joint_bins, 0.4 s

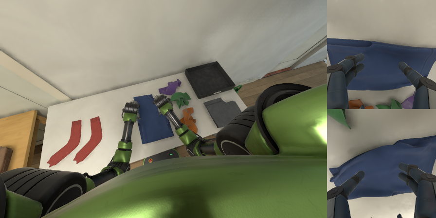R joints -20 -2 102 -15 -62 -157, 495 -91 132, 0 0 -100, -100 0 0, 74, tips 0 -46 146, 12 45 146, -12 45 146. L joints -20 -2 102 -14 -62 -157, 497 96 132, 0 0 -100, 100 0 0, 74, tips 0 46 145, 12 -45 147, -12 -45 147. Torso joints 771. Base. Camera 93 -15 955, 42 -12 -90, -26 -97 0

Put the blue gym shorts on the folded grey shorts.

129 129 103 125 151 134 151 128 128 128 128 128 128 128 128 128 128 131 102 126 151 133 152 128 128 128 128 128 128 128 128 128 128 128 128 128
